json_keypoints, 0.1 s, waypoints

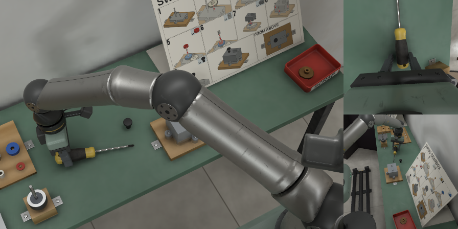R 524 398 20, -21 -4 -98, -95 24 20, 42. Camera -165 480 1331, 44 -25 -86, -47 -88 1
{"arm": {"points": [549.6, 402.0, 137.1, 553.4, 390.2, 13.8, 494.4, 405.1, 26.1]}}

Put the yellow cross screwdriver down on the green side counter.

{"arm": {"points": [549.5, 402.3, 152.1, 553.4, 390.1, 28.8, 494.4, 405.1, 41.1]}}
